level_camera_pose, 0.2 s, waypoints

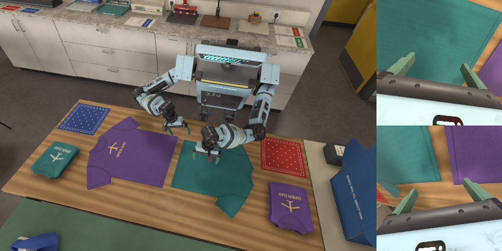R -16 991 825, 36 93 -9, -90 37 22, 110. L 127 953 616, 0 100 0, -98 0 20, 110. Base. Camera 1865, 3 74 67, 100 -4 0
R496748456536593491410537522110 L532738404500600500402500520110 B500500500

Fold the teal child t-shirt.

R501746455535593492409536520110
